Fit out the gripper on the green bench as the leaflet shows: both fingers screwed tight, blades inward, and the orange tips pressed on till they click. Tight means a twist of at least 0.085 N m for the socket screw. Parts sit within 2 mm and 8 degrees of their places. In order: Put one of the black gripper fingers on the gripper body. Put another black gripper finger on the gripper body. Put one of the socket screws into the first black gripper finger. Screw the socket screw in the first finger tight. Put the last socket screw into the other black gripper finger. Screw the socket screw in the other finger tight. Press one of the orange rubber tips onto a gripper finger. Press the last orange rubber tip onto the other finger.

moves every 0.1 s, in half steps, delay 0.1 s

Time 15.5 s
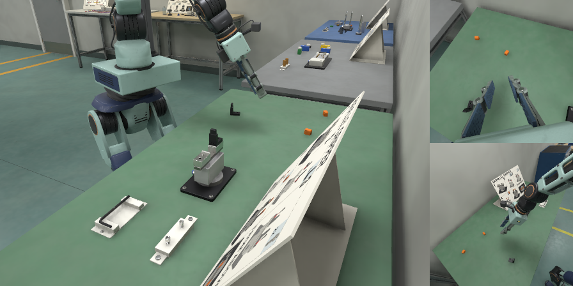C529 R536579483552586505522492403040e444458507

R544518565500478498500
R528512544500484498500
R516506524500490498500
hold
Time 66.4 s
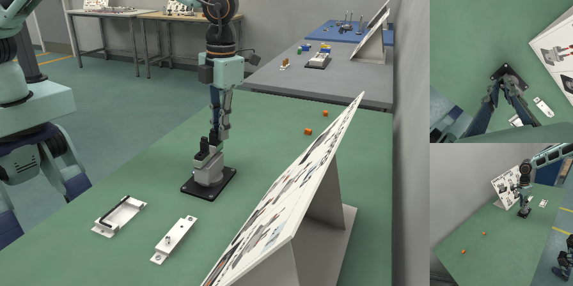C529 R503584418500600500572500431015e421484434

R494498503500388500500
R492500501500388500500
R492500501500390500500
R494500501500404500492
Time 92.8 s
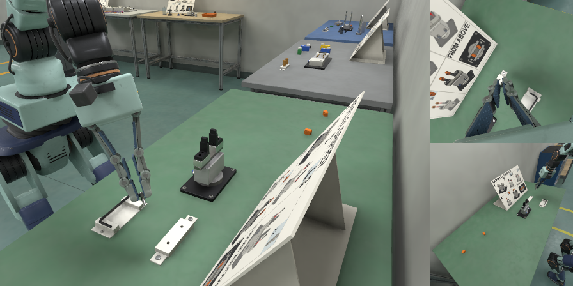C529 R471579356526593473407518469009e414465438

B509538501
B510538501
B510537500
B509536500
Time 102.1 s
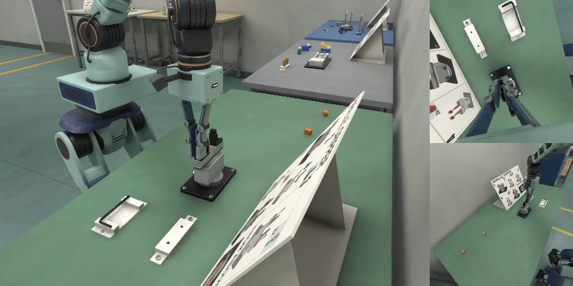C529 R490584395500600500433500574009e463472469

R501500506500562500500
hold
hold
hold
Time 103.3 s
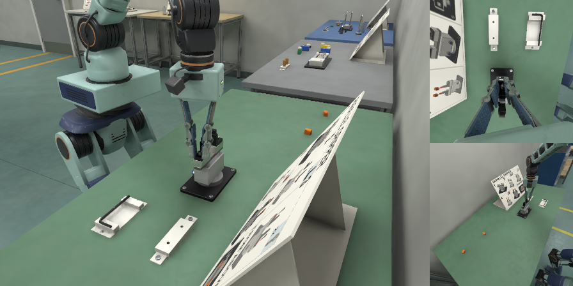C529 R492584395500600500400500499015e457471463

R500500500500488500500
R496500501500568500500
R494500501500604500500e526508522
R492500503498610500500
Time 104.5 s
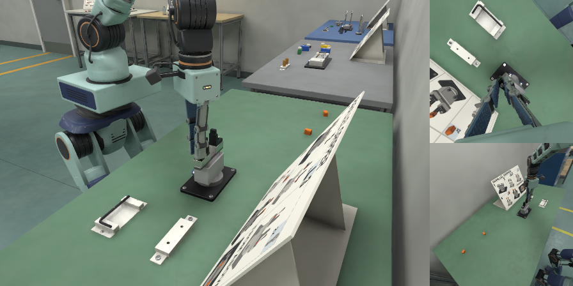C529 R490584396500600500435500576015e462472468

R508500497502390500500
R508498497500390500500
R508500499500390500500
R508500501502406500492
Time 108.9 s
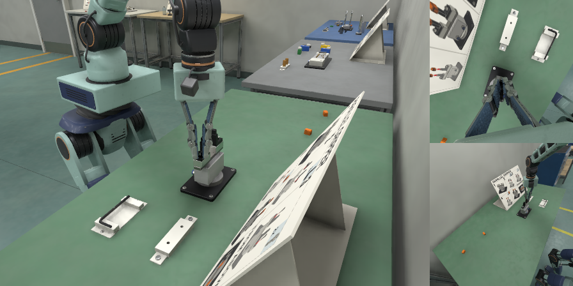C529 R491583395500600500400500507009e458471465

R495500505498612500497
R495500507498610500500e531510525
R497500509500612500500
R499500508500596500506
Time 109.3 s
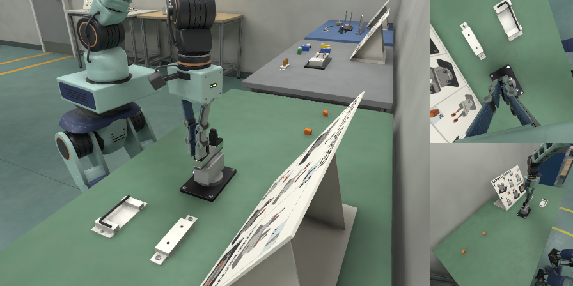C529 R489584395500600500439500579009e464473470

R503500504500516500500
R506500497500434502500
R503500491500398502500
R505500493502390500500
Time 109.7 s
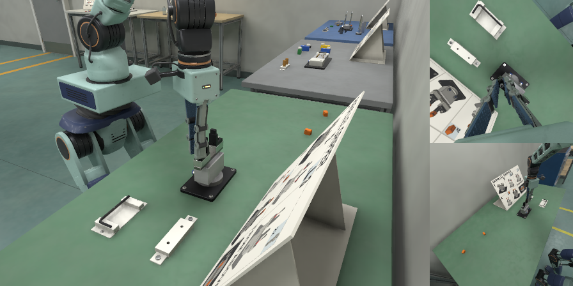C529 R490584396499600500434500575015e462472468

R508500497502390500500
R508500497500390500500
R506500499502390500500
R506500501502406500492
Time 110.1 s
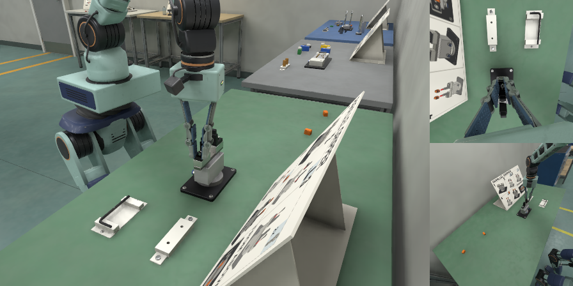C529 R492584395499600500400499502015e457471463

R500500500500484500500
R496498501500566500500
R494498501500604500500
R492498503498612500500e526506524
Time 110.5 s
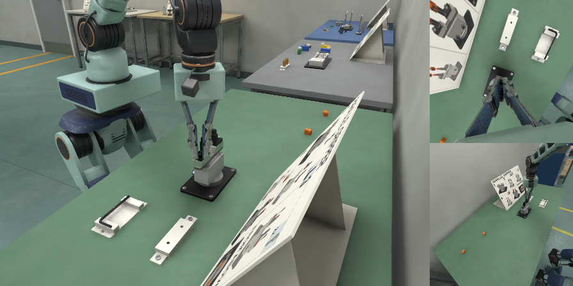C529 R491584395499600500400499507009e458471464

R495498505498612500497e529508527
R495498507498612500500
R497498507500610500500
R499498506500596500506
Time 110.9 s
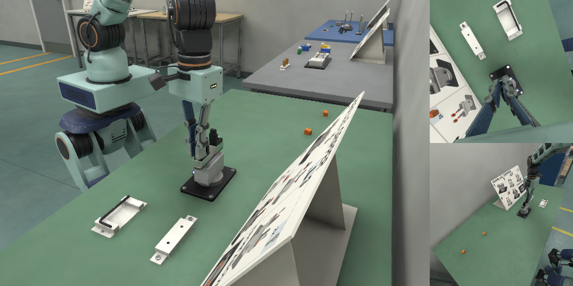C529 R490584396500600500439500579009e464473469

R502498502500518500500
R504500497500434500500
R503500493500396500500
R503500493500388500500
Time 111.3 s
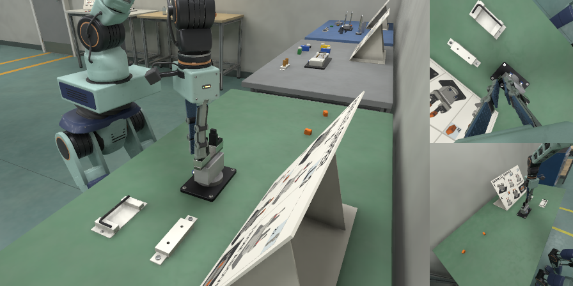C529 R490584396500600500435500576015e462472468

R505500495500388500500
R508500497500390500500
R508500499502390502500
R506500501502406502492
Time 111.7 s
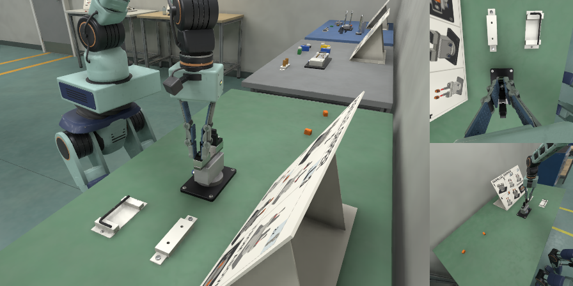C529 R491584395500600500400500501015e457471463

R502500502500482500500
R496498501498562498500
R494498501500596498500
R494498503500604500500
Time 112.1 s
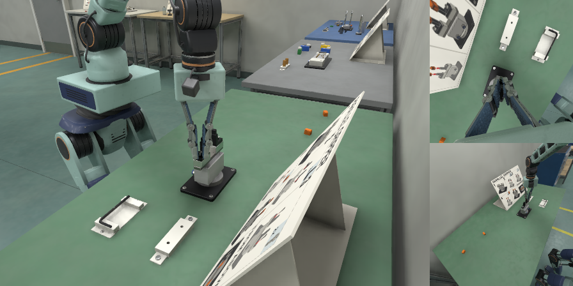C529 R491584395500600499400500505009e458471464

R494498503500604500500e528508523
R495498505498604500500
R497498507498604502500
R497498507500596502500
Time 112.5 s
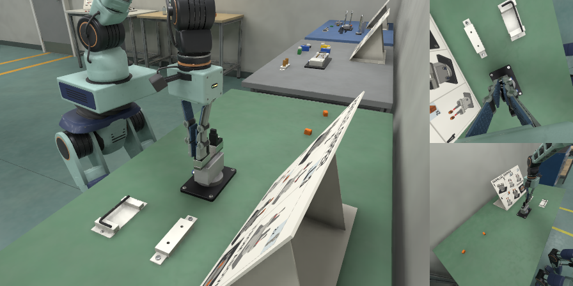C529 R490584395500600500433500574009e464473469

R499498504500560500500
R500498502500522500500
hold
hold
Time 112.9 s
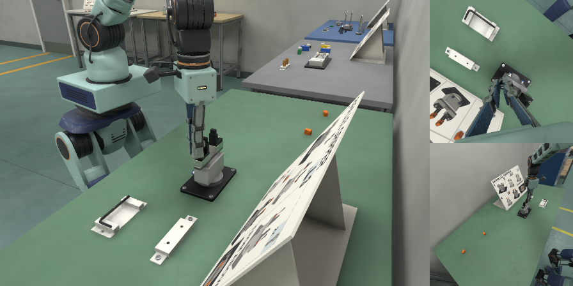C529 R489584396499600500464500593009e465473471

R504498497500456500506
R505498495500412500500
R503498495502398500500
R503500495502396500500
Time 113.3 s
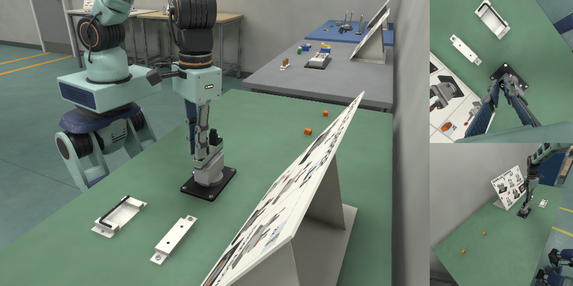C529 R490583396499600500429500570015e462472468

R505500495502398500500
R508500497502396500500
R506502501502396500500
R506500501500410498492
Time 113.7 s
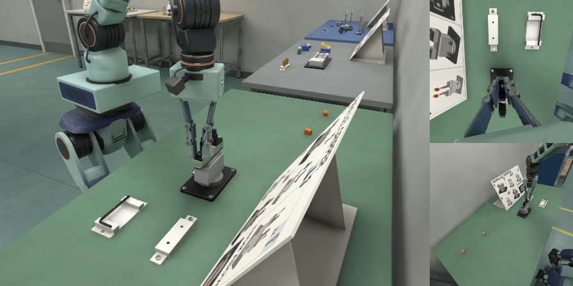C529 R492584395499600500400499500015e457471463

R500500500500486498500
R494500501500568500500
R494500501500606500500
R492500503500610500500
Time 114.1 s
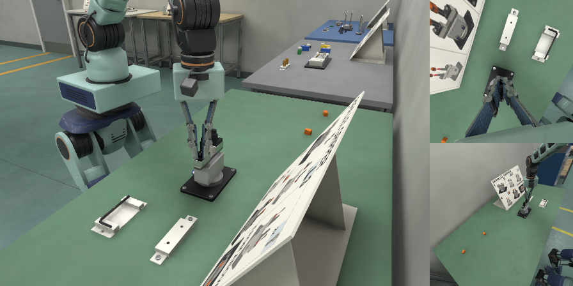C529 R491584395500600500400500508009e458471465

R495500505498610500497e531508525
R495500507498610502500
R497500507500608502500
R499500506500594500506
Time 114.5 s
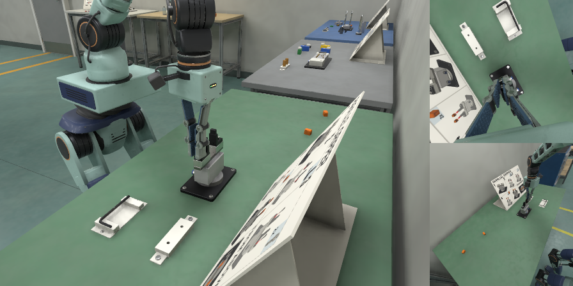C529 R490584396500600500440500580009e464473469

R502500502500516500500
R504500497500434500500
R505500495500396500500
R505500495500388500500
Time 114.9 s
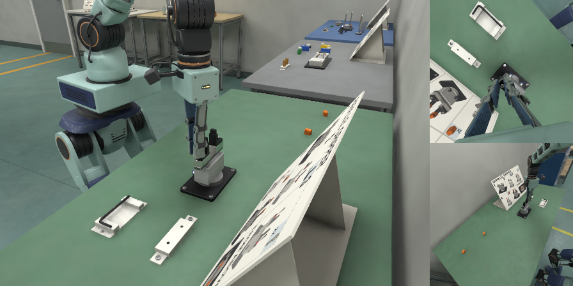C529 R490584396500600500435500576015e462472468

R507500495502388500500
R508500497502388500500
R508500499500390500500
R506500501500406500492
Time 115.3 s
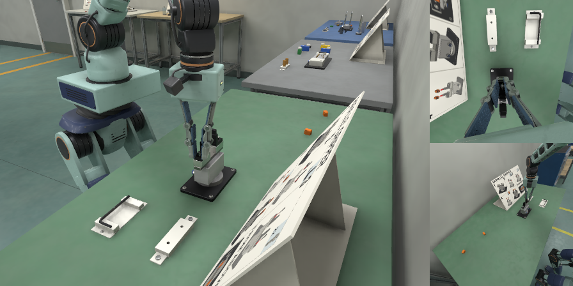C529 R492584395500600500400500501015e457471463

R500498500500484500500
R496500499500566500500
R494500501500604500500
R492500503500610500500e526508522
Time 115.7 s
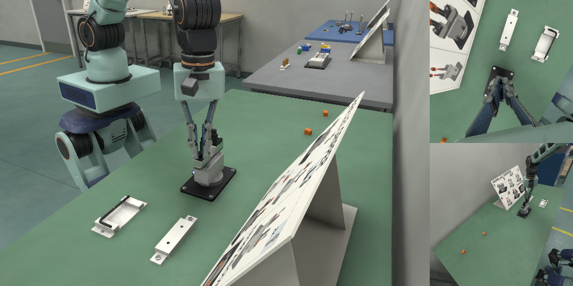C529 R491583395500600500400500507008e458471464

R495500505498612500497
R495500507498612500500
R497500507500610500500
R499500506500594500507
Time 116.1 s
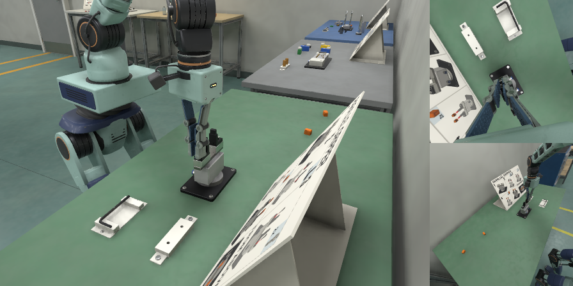C529 R490583396500600500439500579008e464473469

R502500502500518502500
R504502497500434502500
R503502491500396500500
R503500493502388500500
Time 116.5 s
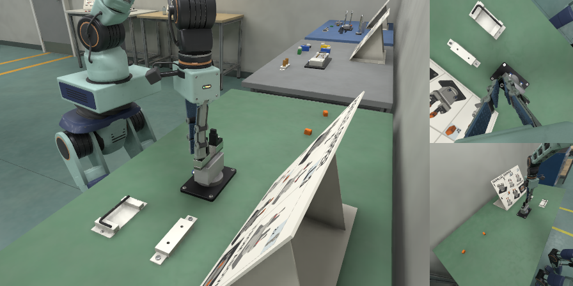C529 R490584396499600500435500576015e462472468

R508498497502390500500
R508500497500390500500
R508500499500390500500
R506500501502404500492
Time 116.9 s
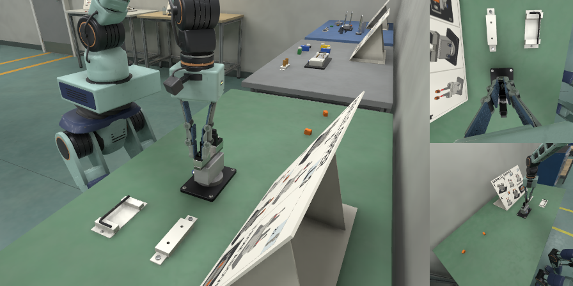C529 R491584395499600500400499502015e457471463

R502500500502480500500
R496500501500560500500e517504513
R494500501498596500500
R494498501498604500500
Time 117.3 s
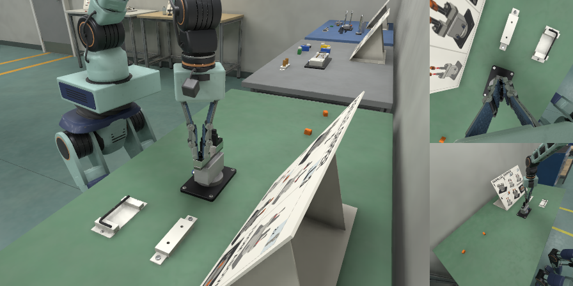C529 R491584395499600500400499504009e459471465

R494498503498606500497
R495498505498604500500
R497498505500602500500
R497498507500596500500
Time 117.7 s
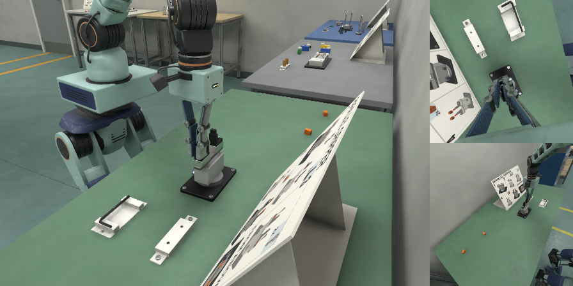C529 R490584395500600500433500574009e463472469

R499498504498562500500
hold
hold
hold
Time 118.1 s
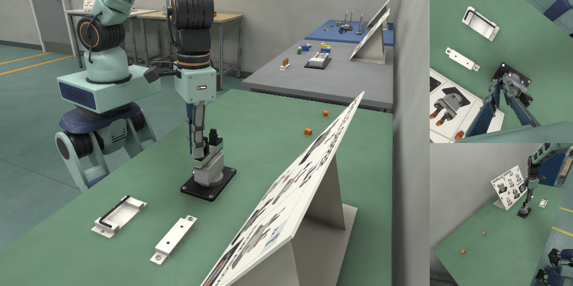C529 R489584396500600499464500593009e465473471

hold
R504498497502456500506
R505498495502412500500
R503498493502398500500
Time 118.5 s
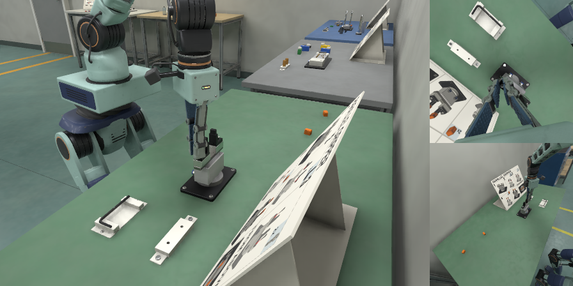C529 R490584396500600500436500577015e463472468

R503500495500398500500
R506500497500396500500
R506500499502396500500e485496484
R508500499502396500500
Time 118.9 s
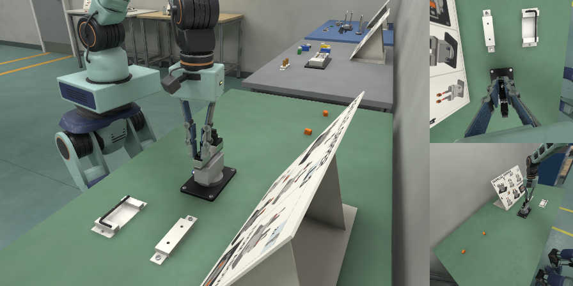C529 R491583395499600500400499509015e458471464

R506502501502412500492
R500500500500488500500
R496500499498568500500
R494500501498604500500
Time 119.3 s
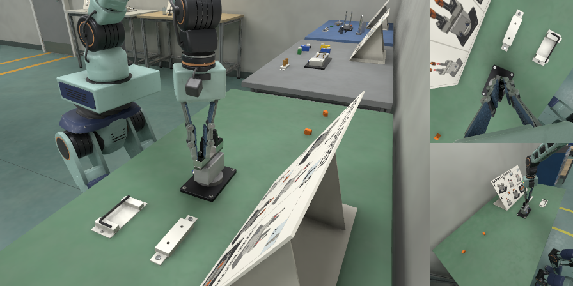C529 R492584395500600500400500498015e458471464

R492500503500608500500
R492500503500610500500
R495502505498610500500
R495502505498610500500
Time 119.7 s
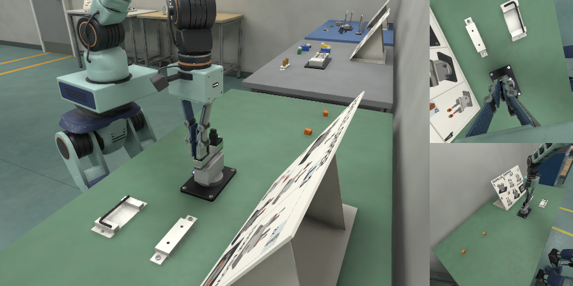C529 R490583396500600500431500572008e462472468

R497502505500596500507
R500502500500518502500
R503502495500434502500
R503500493500396500500
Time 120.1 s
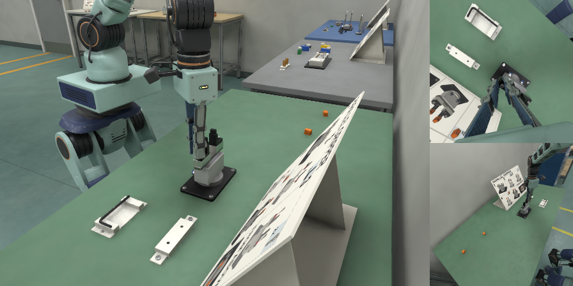C529 R490584396500600500443500582015e463472469

R505498495500388500500
R508498497500390500500
R508500497502388500500e483498485
R508500499502390500500e483498485
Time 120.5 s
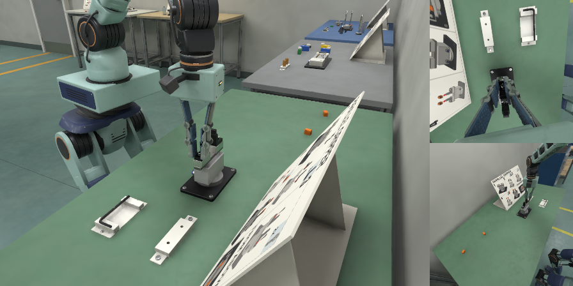C529 R491584395500600500401500513015e458471465

R506500501500404500492
R500500500500482500500
R494500501500566500500
R494500501500604500500
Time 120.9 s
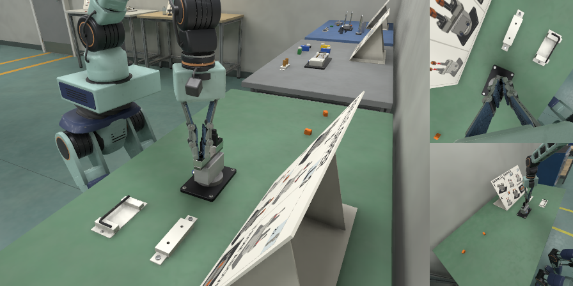C529 R491583395500600500400500497009e457471464

R492500501498612500500
R494500503498612500497
R495500505500612502500
R497500507500612500500
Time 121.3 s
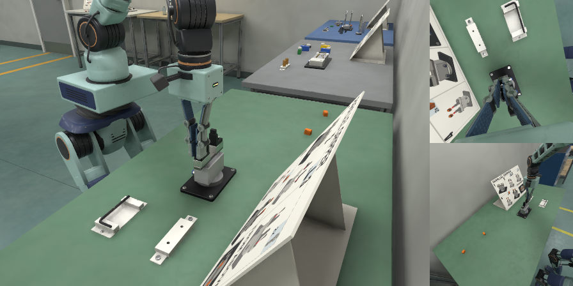C529 R490583395500600500432500573008e462472468

R497500507498594500507
R500500502500516500500
R503502495500434502500
R503500491500396502500
